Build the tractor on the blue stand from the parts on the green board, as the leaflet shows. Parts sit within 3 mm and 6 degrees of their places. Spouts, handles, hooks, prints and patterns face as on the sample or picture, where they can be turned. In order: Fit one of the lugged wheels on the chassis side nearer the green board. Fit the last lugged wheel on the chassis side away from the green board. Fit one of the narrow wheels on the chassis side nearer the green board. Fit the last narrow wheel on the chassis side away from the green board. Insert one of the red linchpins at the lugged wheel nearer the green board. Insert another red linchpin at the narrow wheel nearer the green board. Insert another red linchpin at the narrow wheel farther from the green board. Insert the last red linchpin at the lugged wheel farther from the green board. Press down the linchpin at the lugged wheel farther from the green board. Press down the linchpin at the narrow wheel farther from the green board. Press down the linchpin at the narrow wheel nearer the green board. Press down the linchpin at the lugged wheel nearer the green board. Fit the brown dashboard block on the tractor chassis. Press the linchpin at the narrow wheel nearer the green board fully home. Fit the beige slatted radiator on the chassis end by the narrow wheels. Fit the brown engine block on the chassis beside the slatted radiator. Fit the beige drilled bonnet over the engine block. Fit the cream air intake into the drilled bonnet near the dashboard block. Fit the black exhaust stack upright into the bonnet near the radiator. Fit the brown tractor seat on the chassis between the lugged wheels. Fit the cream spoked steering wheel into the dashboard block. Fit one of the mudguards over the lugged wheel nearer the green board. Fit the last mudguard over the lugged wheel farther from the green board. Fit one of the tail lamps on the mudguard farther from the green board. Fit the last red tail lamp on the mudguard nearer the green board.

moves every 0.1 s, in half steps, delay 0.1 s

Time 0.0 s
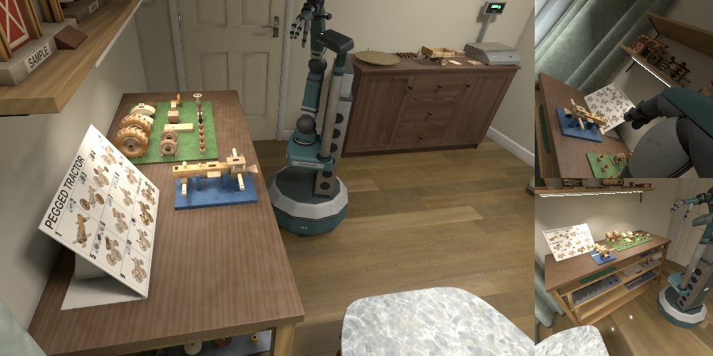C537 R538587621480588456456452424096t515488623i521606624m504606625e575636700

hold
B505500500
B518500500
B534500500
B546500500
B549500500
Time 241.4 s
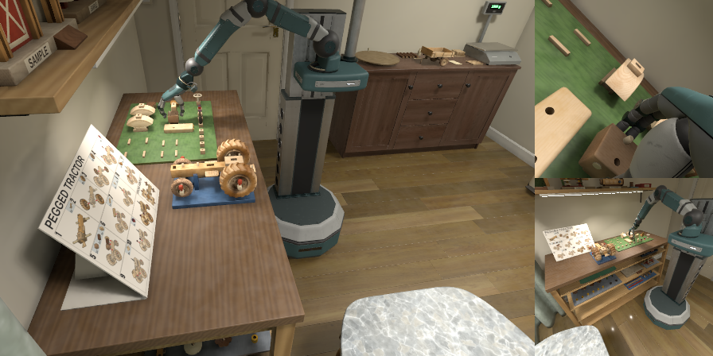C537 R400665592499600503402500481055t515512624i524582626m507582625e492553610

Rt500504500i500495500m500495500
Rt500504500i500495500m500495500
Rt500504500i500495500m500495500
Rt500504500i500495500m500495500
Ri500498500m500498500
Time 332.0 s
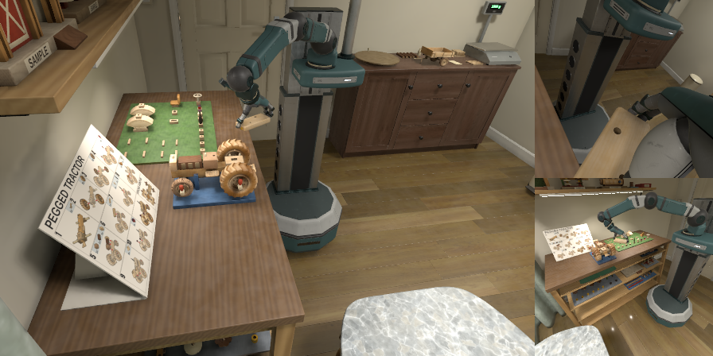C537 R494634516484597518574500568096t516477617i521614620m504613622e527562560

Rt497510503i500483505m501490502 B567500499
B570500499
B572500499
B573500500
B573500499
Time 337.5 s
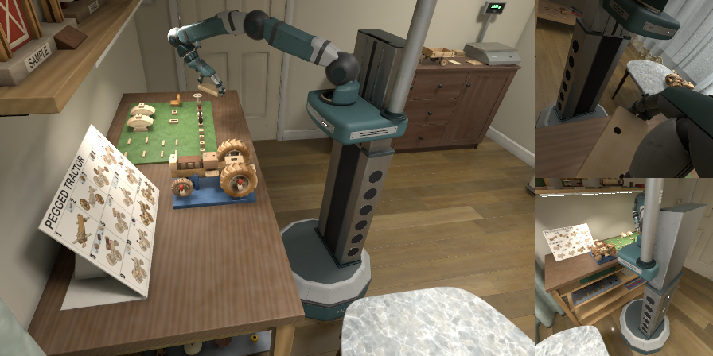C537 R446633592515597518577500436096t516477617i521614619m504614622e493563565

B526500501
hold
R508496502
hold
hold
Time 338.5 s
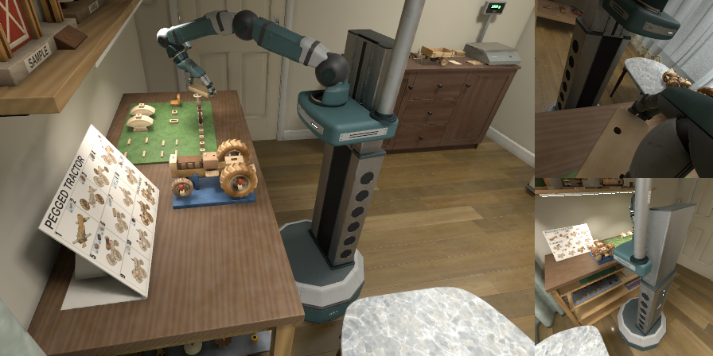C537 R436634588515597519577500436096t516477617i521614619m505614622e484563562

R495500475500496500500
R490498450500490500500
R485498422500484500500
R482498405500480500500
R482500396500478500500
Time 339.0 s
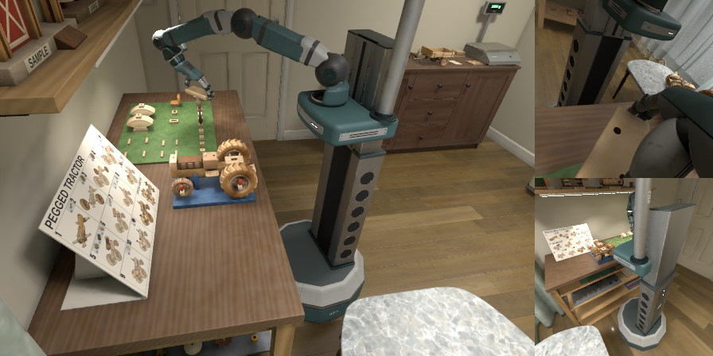C537 R434634579514597520581500442096t516477617i521614620m505614622e483560556

R485500395500478500500
R488500394500476500500
R490498395500476500500
R491498396500478500500
R494500395501478498500
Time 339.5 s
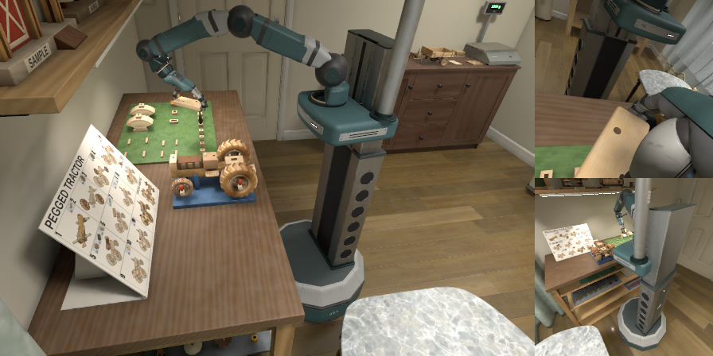C537 R430634550510597523592500460096t516477617i521614620m505614622e482556539

R497500394500476500500
R501500394500476500500
R507498395500476500500
R512500396500476500500
R517500398500478500500
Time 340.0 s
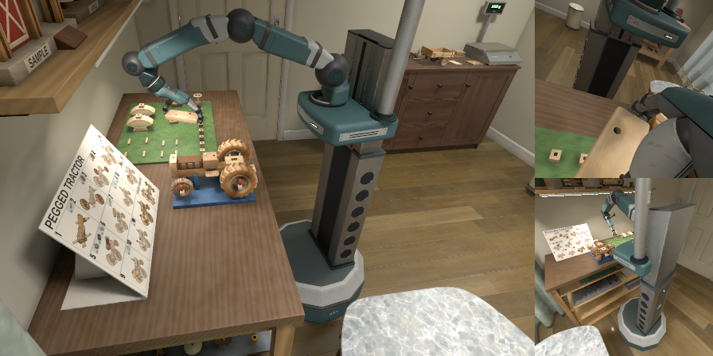C537 R430634522505597525598500480096t516477617i521614620m505614622e482555522

R522500398500478500500
R528498399500476500500
R532498400500476500500
R534498400500478500500
R532500404500478500500
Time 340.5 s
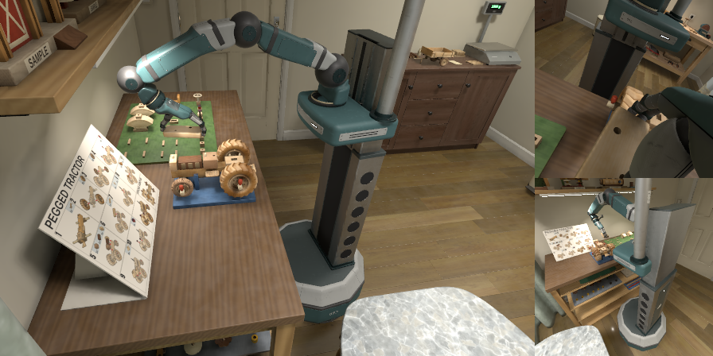C537 R436634494499596527600500502096t516477617i521614620m505614622e487554505

R527502415500480500500
R523506431500484500500
R512514461500490500500
R505520487
R499514502
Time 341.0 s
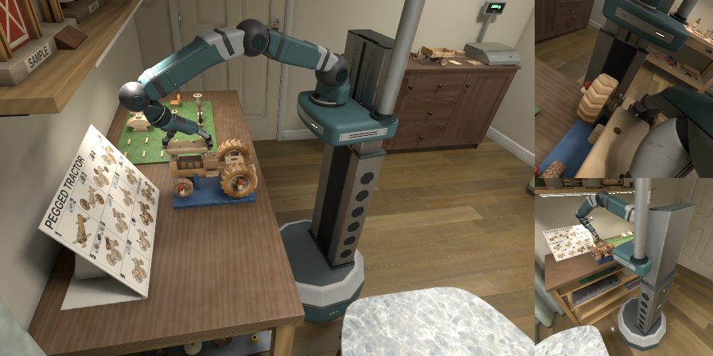C537 R443635473495596527598500517096t516477617i521614620m505614622e491557493

hold
hold
Rt499510503m500489502
hold
hold
R501506503
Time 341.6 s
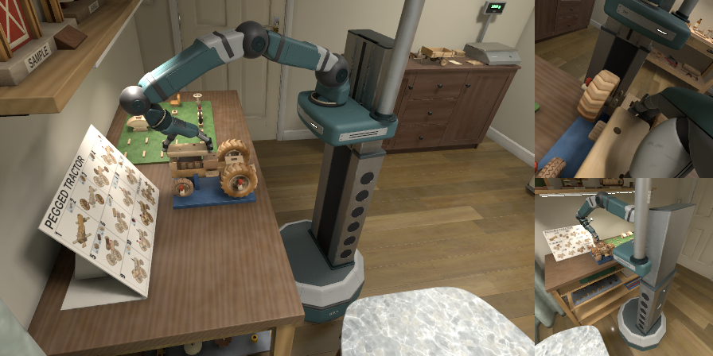C537 R443637473495596527598500518096t516477617i521614620m504614622e491558492

R501512503499498497500
R501514503
R500514500
hold
hold
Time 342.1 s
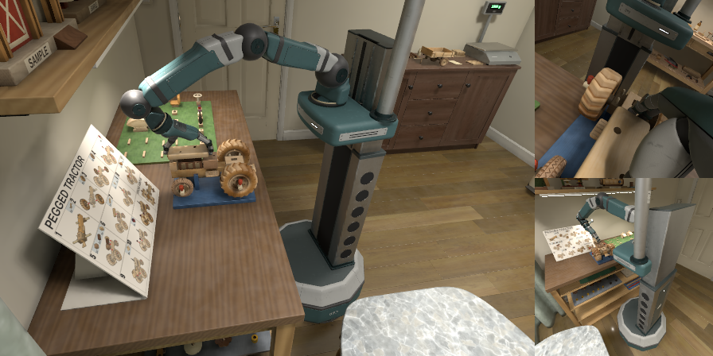C537 R443640473496596526598499518096t516477617i521614620m504613622e490559492

hold
R502508501t497513504i499478506m500488502
R502512501t497514504i499477506m500487502
R502514501
R502514501
R502516501
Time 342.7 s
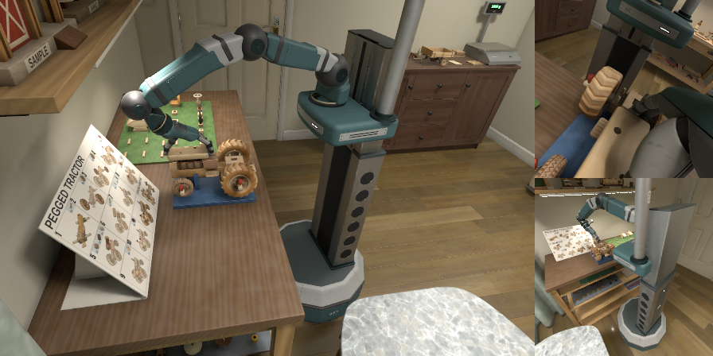C537 R443640473496596526598499518096t516477617i521614620m504613622e490560492

R502516501
R502512501
R502512501
R502512501
hold
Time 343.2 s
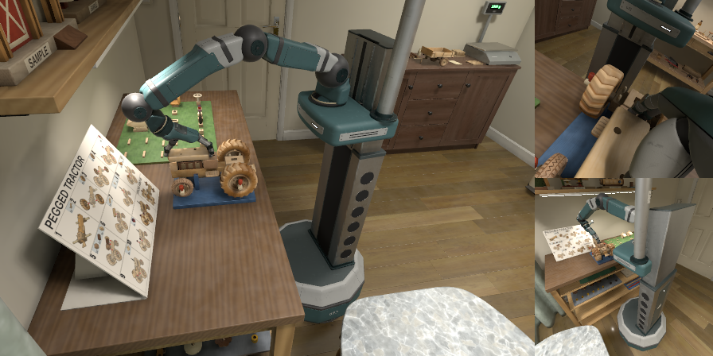C537 R443642473496596526598499518096t516477617i521614620m504613621e490560492

R500506500
R498502499
R498500499
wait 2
Rt497507503i500489504m501494502
R500502500t499500500i500500501m500500501
Rt500498499i500502499m500502499
Rt501496497i500503497m500504497
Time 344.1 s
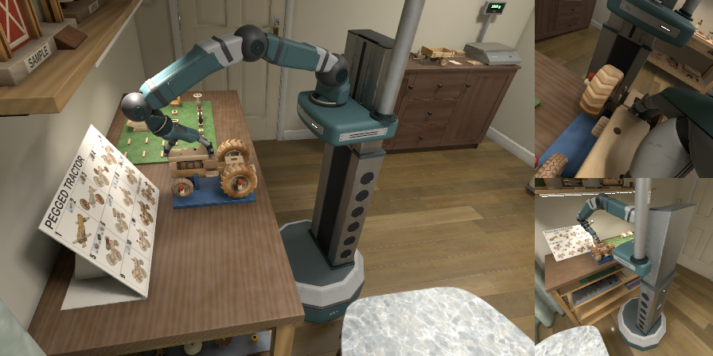C537 R443642473496596526598499518096t515476617i522615619m504614622e490560492

Rt502492494i500510491m500511490
Rt499492493i499510491
Rt498496496i499507495
Rt498500499i500501499m500502499
R500486500
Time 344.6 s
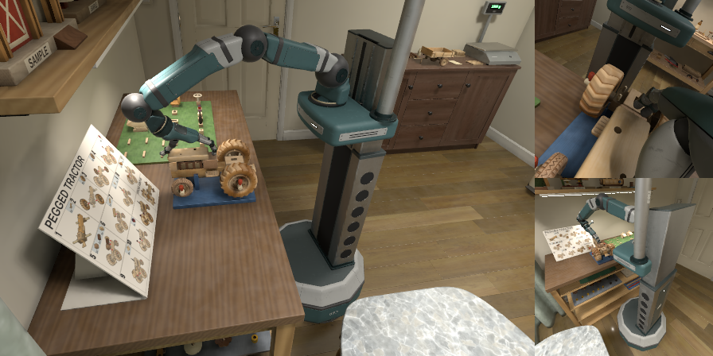C537 R443642473496596526598499518096t516467610i521626610m504626612e490560492

R500462500t500501501
R500446509500504504500
R500444522503514511500
R497456544508530520500
R492476566514546530500
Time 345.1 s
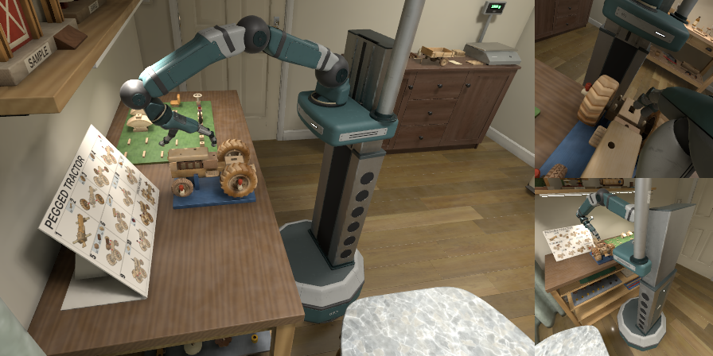C537 R443632475494596527599503514096t515468611i521625611m504626613e492553494

R491492581515558532500
R492500584514562534500
R491502581514564534500
R492500579513566532500
R490500579512566529500
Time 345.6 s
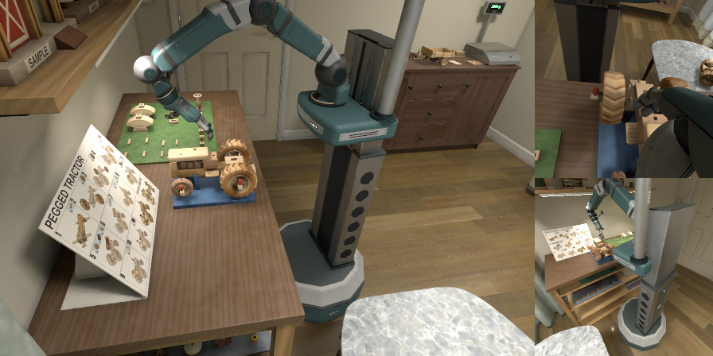C537 R440630496485588545589532467096t515468611i521625611m504626613e496537508

R490502579510566528500
R489502578507566529500
R489500578508566527500
R489498578507568526500
R489500578505568525500
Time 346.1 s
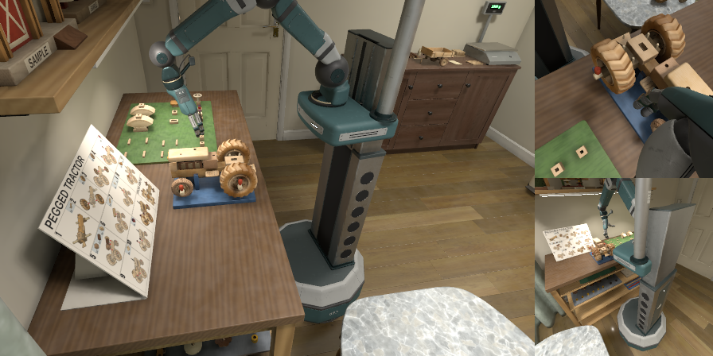C537 R438630517495581559544555429096t515468611i521625611m504626613e501529520

R489500578503566524500
R488500579503568524500
R488498579501568523500
R488498579500568525500
R489498580499568524500
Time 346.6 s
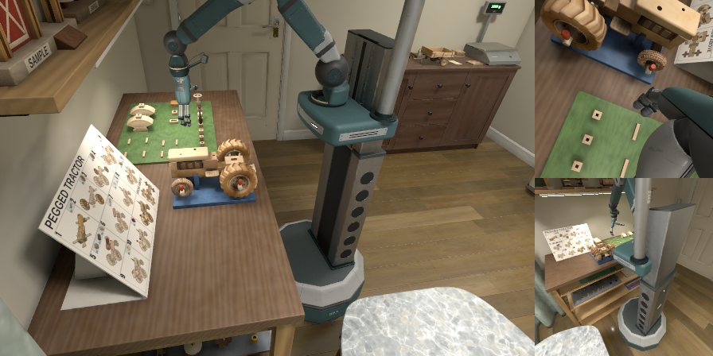C537 R436630538515580559482560422096t515468611i521625611m504626613e505524532

R489500580499568524500
R489498582496568525500
R490498583496568525500
R492498584495566527500
R492498584495566527500
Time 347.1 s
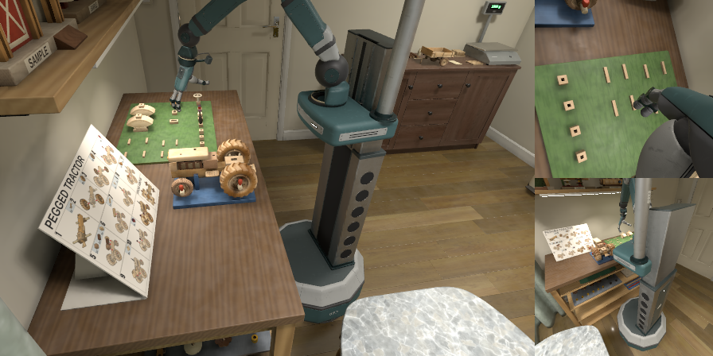C537 R433629559529586542428549451096t515468611i521625611m504626613e509521541

R493498587492566528500
R492498588491566529500
R495500588490566531500
R496498588490564531500
R496502588490562533500
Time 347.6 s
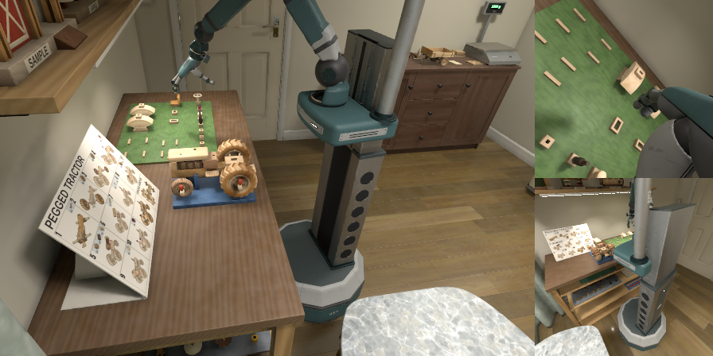C537 R431629580524596517403524502096t515468611i521625611m504626613e513520549

R496510590489560535500
R498530576489550530500
R500558552492534520500
R501576528496518512500
R501582512
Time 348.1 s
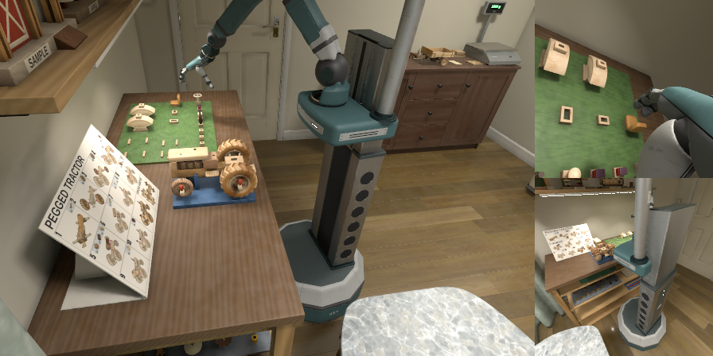C537 R429636599502600500411502546096t515468611i521625611m504626613e512523558

R501572503
R502558501
R500538500
R500516500
hold
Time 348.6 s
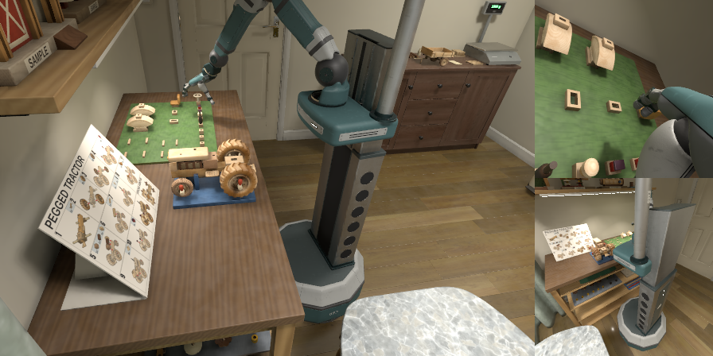C537 R429652600500600500413500549096t515468611i521625611m504626613e505532562

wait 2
R500500500
Rt500502502i500498503m500499501
Rt500507506i501492508m501494505
Rt501513509i502486511m501488509
Rt501516509i502484510m502484510
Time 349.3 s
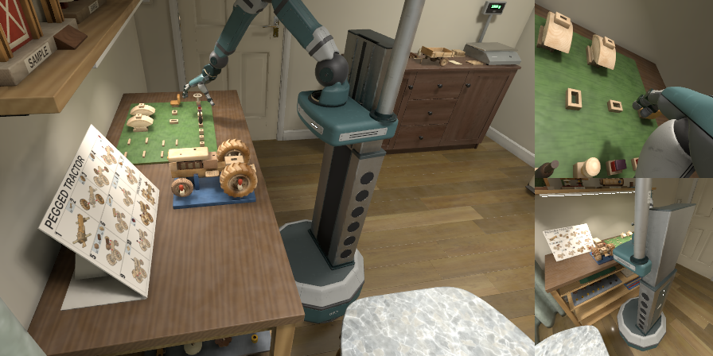C537 R429653600500600500413500548096t515471613i522623614m505624614e505532563

Rt501513507i501487506m501486508
hold
hold
Rt499501500
hold
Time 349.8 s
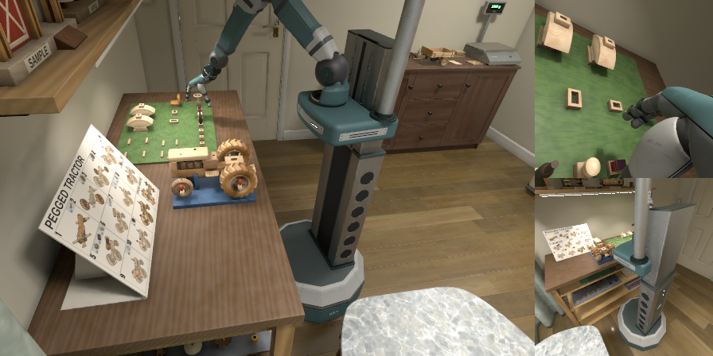C537 R429653600500600500413500548096t516488623i523605624m506606625e505532563

hold
R502514501t500504501i500498501m500498500
R503528499t500517502i500484502m500488500
R503532499t500517501i500484501
R500524500t500513500m500488500
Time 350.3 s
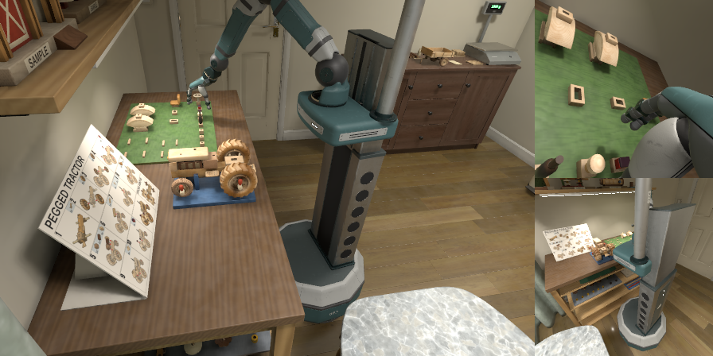C537 R429656600500600500413500548085t515498625i523596626m506599625e503533563

R500512500t500511500i501491499m500488500
Rt500514500i501489500m500488500
Rt500508500i500488500m500488500
Rt500504500i500495500m500488500
Rt500502500i500495500m500495500
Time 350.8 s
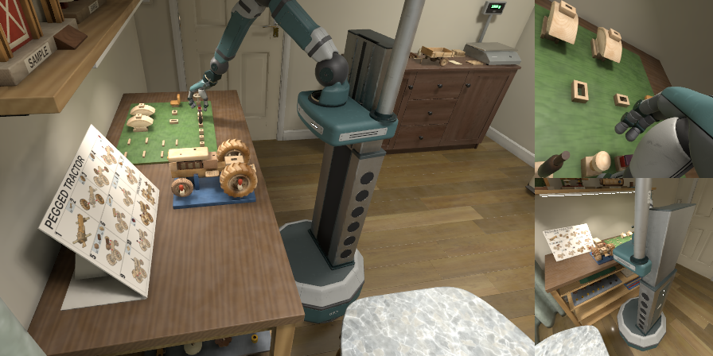C537 R429659600500600500413500548049t516515624i524578625m506581625e502535564

Rt500503500m500495500
Ri500497500
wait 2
R500502500t500501500
R500514500
R500532500
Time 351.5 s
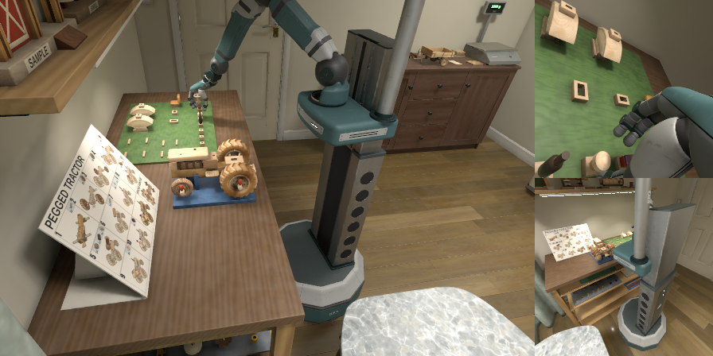C537 R429659600500600500413500548041t516518624i524575625m506574625e502535564

R500538500
R502532501
R502518501
R501508498
hold
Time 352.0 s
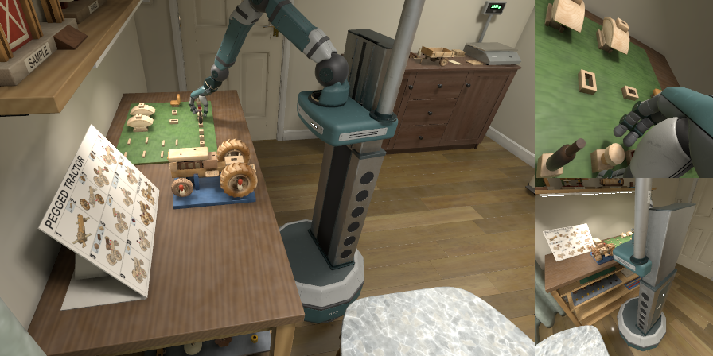C537 R429666600500600500413500549041t516519624i524575625m506574625e499540566

hold
Rt500502500i500498500m501497500
Rt500505500i500495500m501495500
Ri500495500m500495500
Rt499505500i500495500m500495500
Rt499504500i500495500m500495500
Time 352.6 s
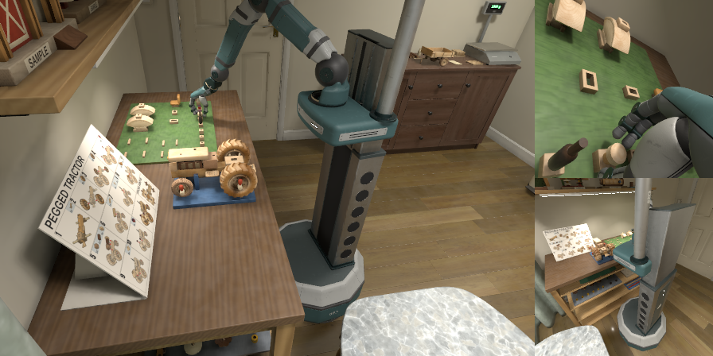C537 R429667600500600500413500548033t516522625i524571625m507570625e499540566

Rt500504500i500495500m500495500
Rt500505500i500495500m500494500
Rt500505500i500495500m500494500
Rt500505500i500495500m500494500
Rt500502500i500495500m500499500
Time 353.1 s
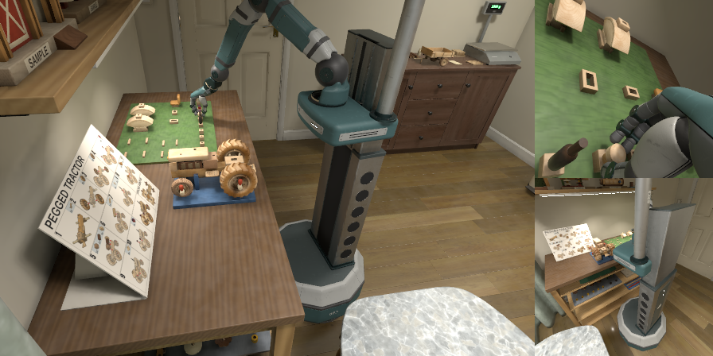C537 R429667600500600500413500548019t515528625i524563625m507562626e499540566

Rt500500499i500494500
Rt500504499i499499500m500497499
Rt501512497i499496498m499493497
Rt501517495i498495497m499491496
Rt501516496i499494498
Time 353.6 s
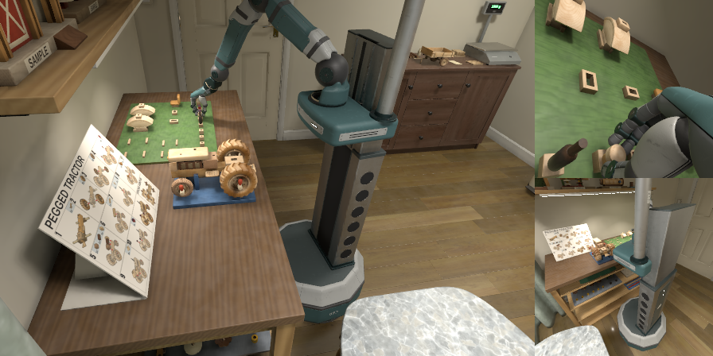C537 R429667600500600500413500548016t515529624i524560626m506560626e499540566

Ri499494498m500492497
Rt501515496i499493498
R500490500
R500478500t501515495m500491496
R500466500t501516495i498492497
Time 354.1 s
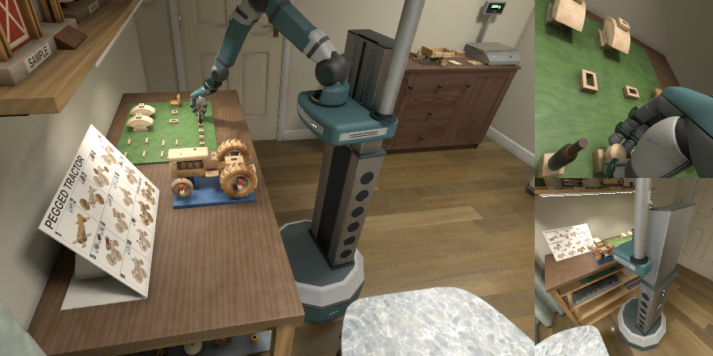C537 R429666600500600500413500548014t515531624i524560625m506560626e499540566

R500462500
R500460500m499490496
R500462500t501517495
R500472500
R500486500t501518494
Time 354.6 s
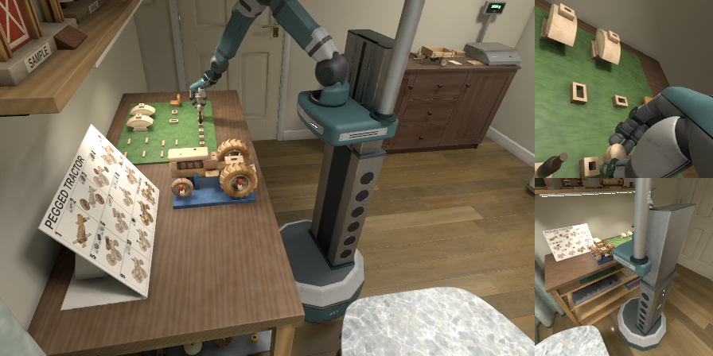C537 R429656600500600500413500548014t515531624i524560625m507560626e503534563

hold
Ri499491497
Rt501519494m499489495
R501482498
R501456494
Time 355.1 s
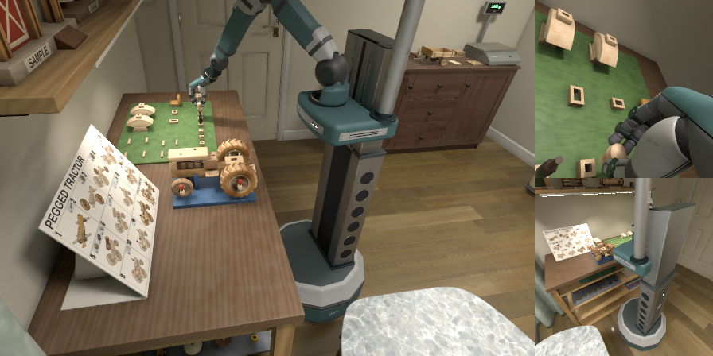C537 R429654600500600500413500548014t515531624i524559625m506560626e504533563

R504432475500496500500
R508420450500492500500
R510430424500486500500
R512446405500482500500
R513466394501480498500
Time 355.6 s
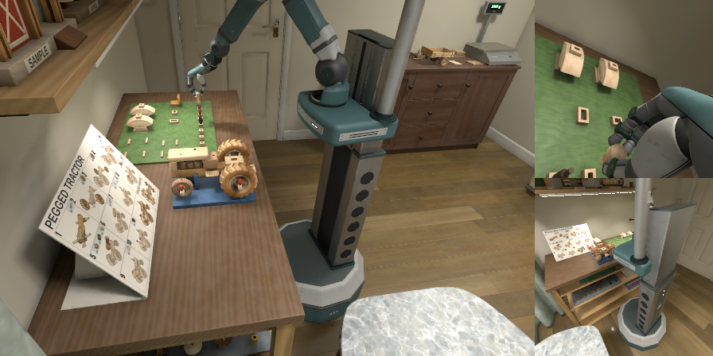C537 R431637588500600501409500542013t515531624i524559625m506560626e513522555

R514480388499478497500
R516488384499478497500
R515490381498478499500
R514490383500476500500
R513490380500474500500
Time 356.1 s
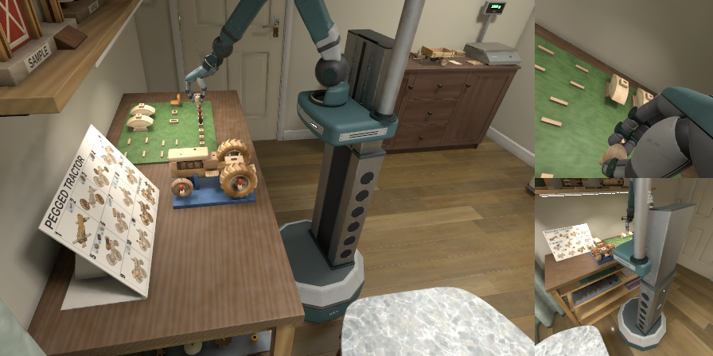C537 R436633560501600501403500523013t515531624i524559625m506560626e520514543

R513490380499474497500
R515490381499474497500
R514490379501472498500
R513490380500472500500
R516492380500472500500
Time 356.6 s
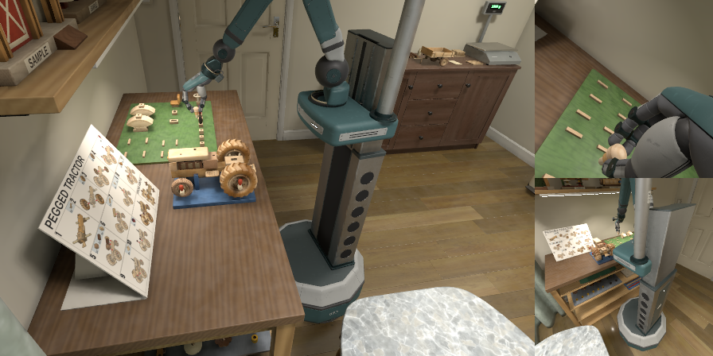C537 R440630530501600502400501499013t515531624i524559625m506560626e526511533

R516490380498472499500
R516490380499472497500
R516490380501472498500
R515490377500472500500
R517490378500472500500t500519493
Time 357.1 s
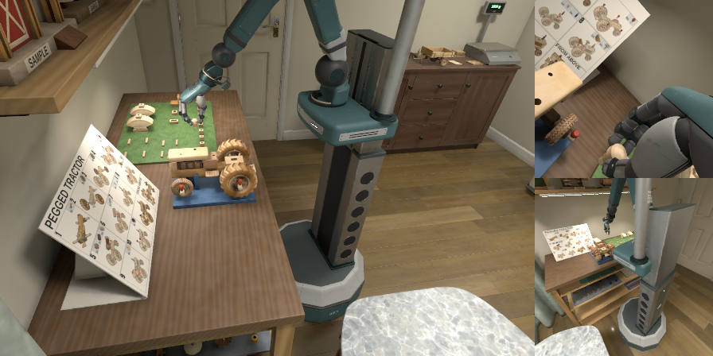C537 R444627501501600503404502473013t515531624i524559625m506560626e529510526

R517492387500474500500
R515496399500478500500
R509506430498486499500
R505518464498494499500
R503518486
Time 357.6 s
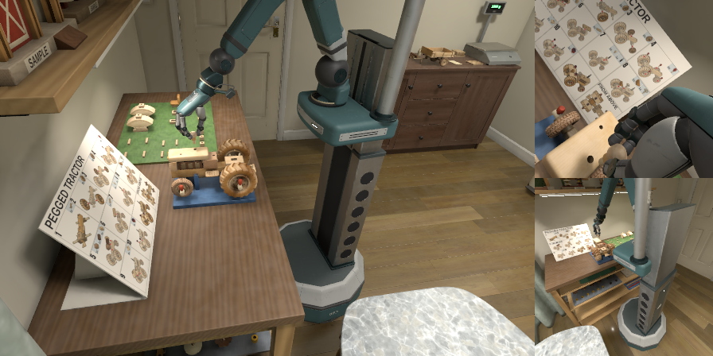C537 R447627478501600504410503456013t515531624i524559625m506560626e528511518

R501508494
hold
hold
R500502500499500502500
R502506501498500504500
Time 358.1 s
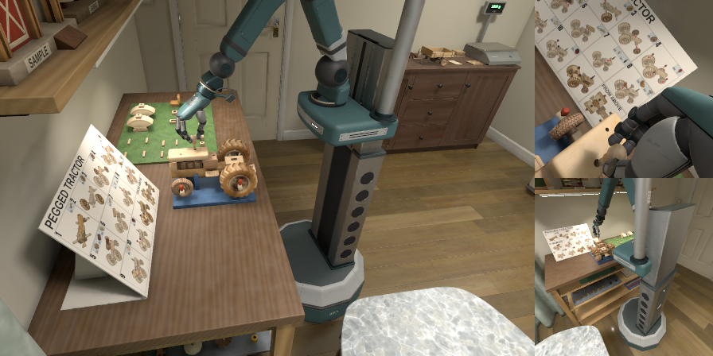C537 R447628477501600503410502456013t515531624i524559625m506560626e527512517

R503510499496502503500
R503512499
R500512500
R499512502
hold
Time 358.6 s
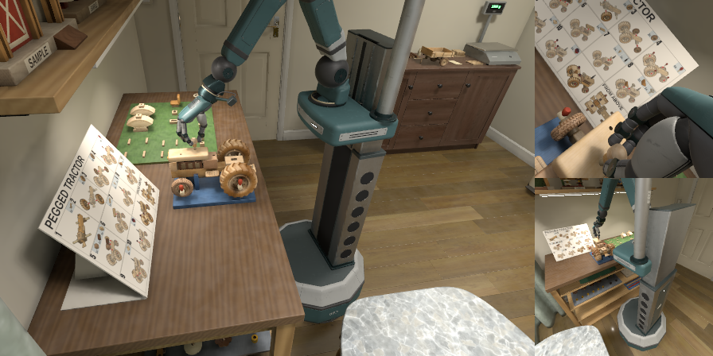C537 R447631477500600501410500457013t515531624i524559625m506560626e526513517

hold
hold
R500508500t501522492i497489496m500487494
R500514500t502523492m500486494
R500516500
R500516500500500500500
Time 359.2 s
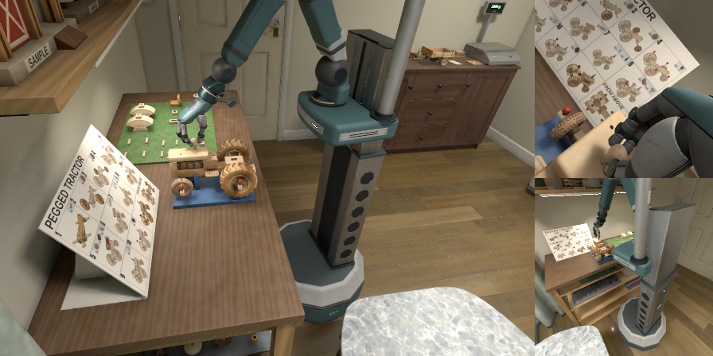C537 R447632477499600501410500457013t514531624i524559625m506560626e525513516

R500518500
R500516500
R499514502
R499512502
R500512500
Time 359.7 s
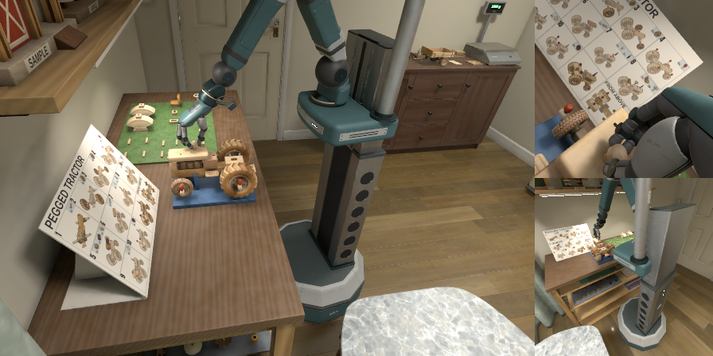C537 R447634477499600501410500457013t515531624i523559625m506560626e523514515

R500512500500498500500
R500506500
R500500500500500500500
hold
hold
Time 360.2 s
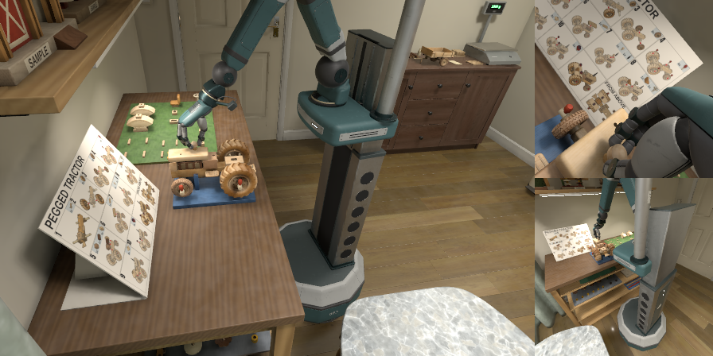C537 R447634477499600501410499457013t515531624i523559625m506560626e523514516

Rt501518494i499492497m499490495
Rt500506498i499497499m500496498
Rt500499500i500501500m500501500
Rt500497500i500503500m500503500
Rt500495500i500505500m500505500
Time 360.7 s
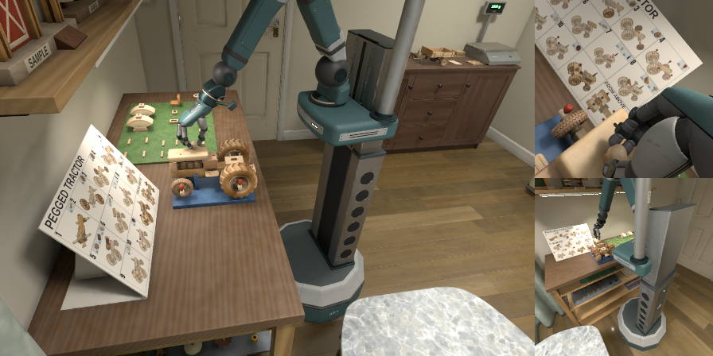C537 R447634477499600501410499457015t515530624i524559625m506561626e523514516

Rt500489500i500513500m500513499
Rt501492500m500511499
Rt501496500i500507500m500506500
hold
Rt500501500
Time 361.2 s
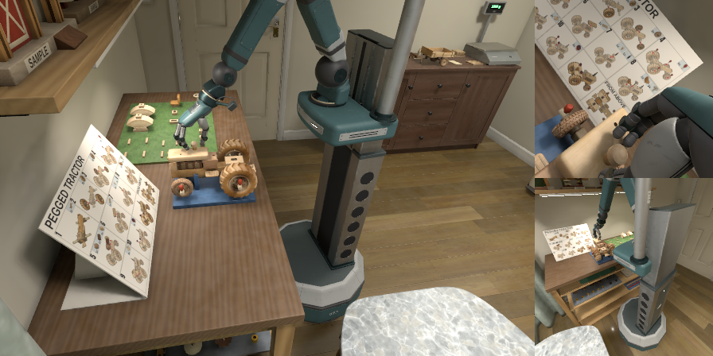C537 R447634477499600501410499457037t515520624i524572625m506573625e523514515

R499496502
R499476502
R497456505500502500500
R486464536498512499500
R470484570496522498500
R460502594496530498500
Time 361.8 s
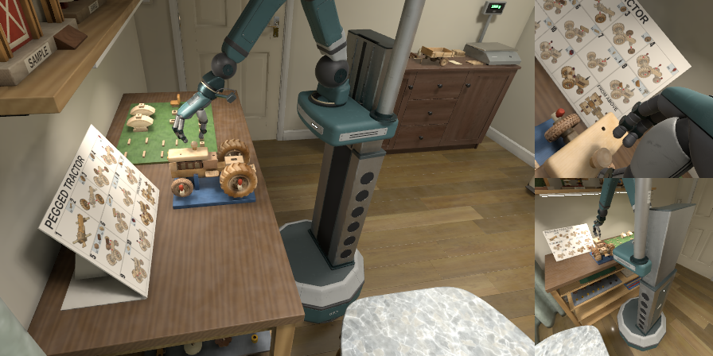C537 R446628480499600501408499460036t515521624i524572625m506573626e527512518

R456508606496532500500
R459510612496534500500
R461510613496534500500
R465512615496534500500
R466512616496534500500
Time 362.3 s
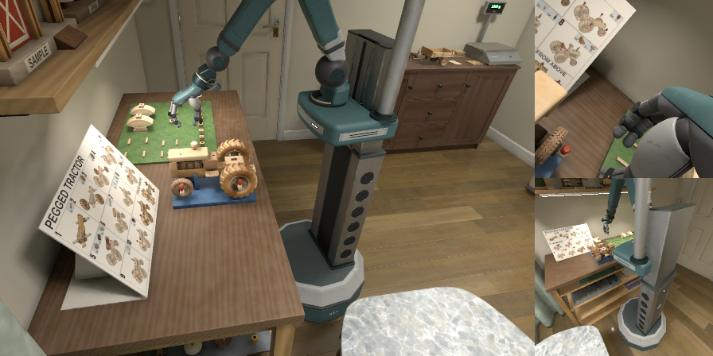C537 R436629505500600496401499487036t515521624i524572625m506573626e523513525

R472510618496534500500
R476512619495532502500
R482512621495532502500
R488512622495532502500
R497510622495532502500
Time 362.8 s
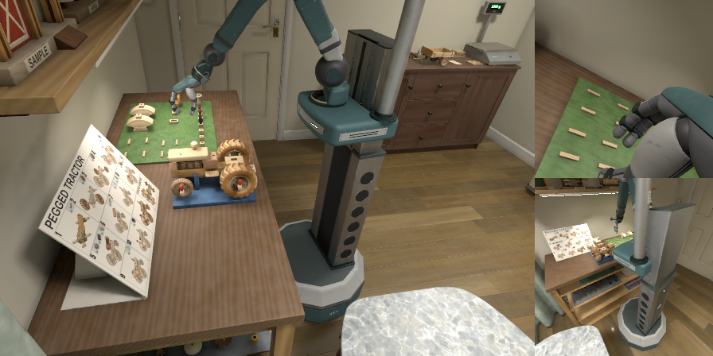C537 R429632534498600491402499517036t515521624i524572625m506573626e518515534

R502510621495532502500
R508510622495532502500
R514512620496532503500
R517512618496530503500
R517514613496530503500
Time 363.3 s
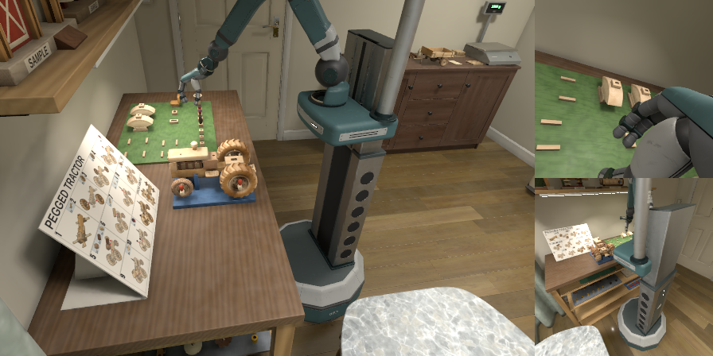C537 R429635564493599487411500545036t515521624i524572625m506573626e516517545

R514524598496526503500
R512536576497518501500
R508544545500510500500
R506540519
R503526504
